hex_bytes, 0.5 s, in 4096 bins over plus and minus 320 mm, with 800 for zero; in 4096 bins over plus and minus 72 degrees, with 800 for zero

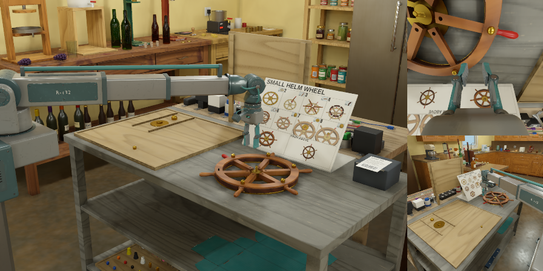R 180 627 1684, 0 100 0, -74 0 67, 31. Camera 703, 0 33 94, 100 0 0

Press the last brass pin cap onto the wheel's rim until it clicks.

9A7AFF8038057FD801ADA
